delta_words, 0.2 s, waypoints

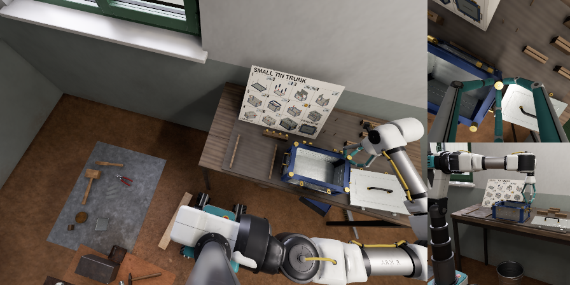R 609 916 282, 0 100 0, 95 0 -30, 23, tips 0 -19 199, 16 8 199, -16 9 199. Base. Camera 1054, -1 93 36, 100 1 0

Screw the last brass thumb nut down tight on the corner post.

R right 0 ccw 59 open 1t500500500i501501500m499501500 B500500500
